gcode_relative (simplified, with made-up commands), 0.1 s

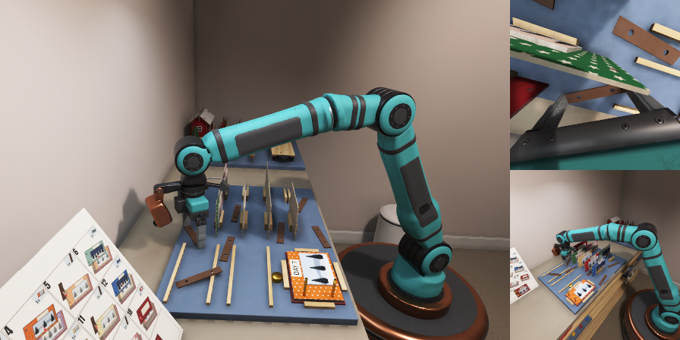R 218 -819 30, 0 0 -100, 91 42 0, 104. Base. Camera 969 -741 532, -92 10 -38, 9 99 5

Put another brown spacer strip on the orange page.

G91 G1 X4.1 Y5.4 Z10.4 A0.1 B0.0 C1.0 S99.2
